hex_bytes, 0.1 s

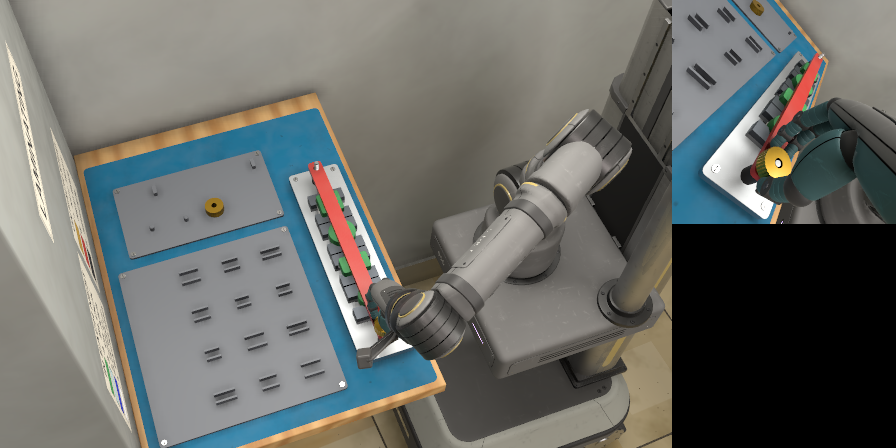R 65 1098 562, 0 100 0, -29 0 96, 28, tips 11 18 105, 20 58 105, 5 58 105. Base. Camera 1980, 0 83 55, 100 0 0

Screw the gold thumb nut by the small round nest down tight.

8008008007FF80356BA24800800800800800800800800800800800800
